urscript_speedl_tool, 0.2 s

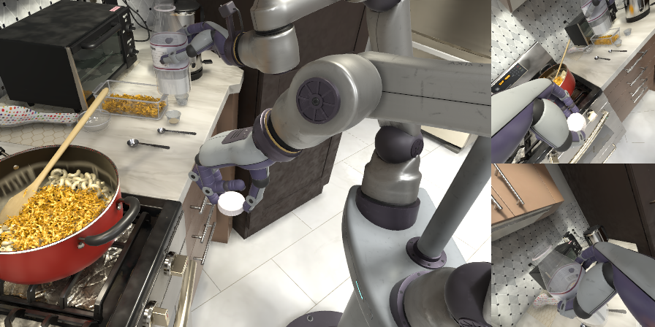R -140 305 734, -92 38 2, 0 -6 100, 58, tips 17 12 137, 26 86 138, 6 87 138, -15 86 134. L 0 390 392, 0 100 1, 90 0 -43, 34, tips 16 -24 137, 24 -73 138, 5 -75 138, -11 -28 72. Camera 579, 4 64 77, 100 -6 0

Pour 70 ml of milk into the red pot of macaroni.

speedl(in_tool([0.066, -0.217, 0.037, 0.12, -0.28, -0.50]), a=5) # right
rq_move(152) # right
set_thumb([0.000, 0.000, 0.000]) # right
set_index([0.000, 0.000, 0.000]) # right
set_middle([0.000, 0.000, 0.000]) # right
set_ring([0.000, 0.000, 0.000]) # right
speedl(in_tool([-0.166, 0.147, -0.042, 0.01, -0.02, -0.03]), a=5) # left
rq_move(207) # left
set_thumb([0.000, 0.000, 0.000]) # left
set_index([0.000, 0.000, 0.000]) # left
set_middle([0.000, 0.000, 0.000]) # left
set_ring([0.000, 0.000, 0.000]) # left
